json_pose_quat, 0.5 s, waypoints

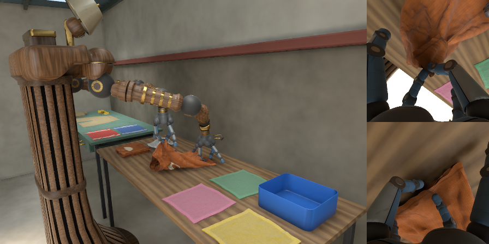R 769 -276 22, 9 0 -100, -100 2 -9, 36, tips 0 -28 179, 146 0 157, 0 28 179, -145 0 158. L 454 -216 211, 0 0 -100, 100 -4 0, 0, tips 0 10 176, 116 0 177, 0 -10 175, -115 0 177. Base. Camera -379 -1419 649, 62 75 -22, 77 -64 -4
{"right": {"position": [0.769, -0.276, 0.022], "rotation": [0.033, -0.699, 0.714, -0.033], "gripper": 0.036, "thumb": [0.000, -0.028, 0.179], "index": [0.146, 0.000, 0.157], "middle": [0.000, 0.028, 0.179], "ring": [-0.145, 0.000, 0.158]}, "left": {"position": [0.454, -0.216, 0.211], "rotation": [0.001, -0.720, -0.694, 0.001], "gripper": 0.000, "thumb": [0.000, 0.010, 0.176], "index": [0.116, 0.000, 0.177], "middle": [0.000, -0.010, 0.175], "ring": [-0.115, 0.000, 0.177]}, "base": [0.000, 0.000, 0.000]}

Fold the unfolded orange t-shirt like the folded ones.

{"right": {"position": [0.763, -0.276, 0.021], "rotation": [0.042, -0.698, 0.713, -0.047], "gripper": 0.016, "thumb": [0.000, -0.016, 0.174], "index": [0.139, 0.000, 0.163], "middle": [0.000, 0.013, 0.172], "ring": [-0.139, 0.000, 0.163]}, "left": {"thumb": [0.000, -0.004, 0.166], "middle": [0.000, 0.012, 0.160], "ring": [-0.116, 0.000, 0.177]}}
